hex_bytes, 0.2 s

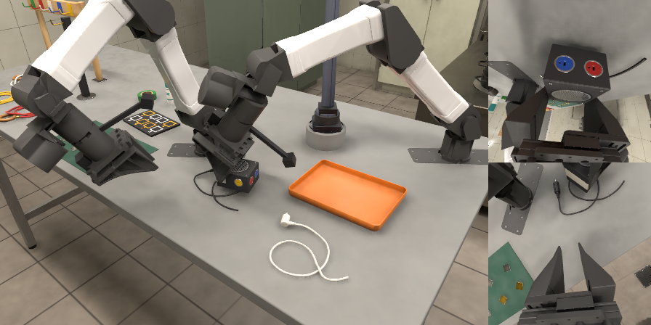R -209 411 679, 47 85 24, 41 4 -91, 31. L -52 453 701, -49 83 25, -42 2 -91, 60. Camera 488, -2 52 85, 100 4 0

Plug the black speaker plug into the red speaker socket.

81A7F482280982580A9627F685375284274F6F8556
